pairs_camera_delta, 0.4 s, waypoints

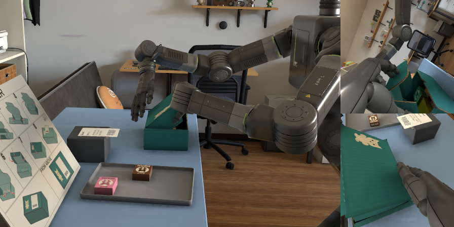R -39 -20 1512, 55 83 13, -60 50 -62, 29, tips 55 103 75, 27 141 100, 5 153 102, -17 145 97, -40 123 85. L 35 -16 1341, -29 48 83, -37 74 -56, 82, tips 16 2 125, 24 -95 125, 6 -95 125, -10 -41 64, -21 -39 58. Base. Camera 1341, 3 -96 -27

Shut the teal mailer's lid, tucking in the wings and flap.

R: position x=+10 y=+28 z=-17 rotation rx=-0.1 ry=+0.0 rz=+0.2 grip=+1 thumb thumb_x=+0 thumb_y=+0 thumb_z=+0 index index_x=+0 index_y=+3 index_z=-5 middle middle_x=+0 middle_y=+0 middle_z=+0 ring ring_x=-1 ring_y=+0 ring_z=+0 little little_x=+0 little_y=+0 little_z=+0 | L: position x=+2 y=-5 z=-12 rotation rx=+0.2 ry=+0.0 rz=-0.2 grip=-2 thumb thumb_x=+0 thumb_y=-1 thumb_z=+0 index index_x=+0 index_y=+1 index_z=+0 middle middle_x=+0 middle_y=+2 middle_z=+0 ring ring_x=+0 ring_y=+0 ring_z=+0 little little_x=+1 little_y=+0 little_z=-1 | base forward=+0 left=-1 turn_left=+0.0
